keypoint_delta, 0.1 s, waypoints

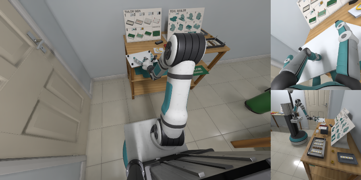R 74 541 732, -34 10 94, 2 99 -10, 33, tips 0 14 128, 86 -28 146, 14 26 156, -12 27 156, -85 -28 147. Base. Head -11 55. Camera 1364, 0 82 57, 100 0 0

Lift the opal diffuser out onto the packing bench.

R499500500502513498502484502t500506493i500500500m498491498r500494499l500500499 B500500500 E502500
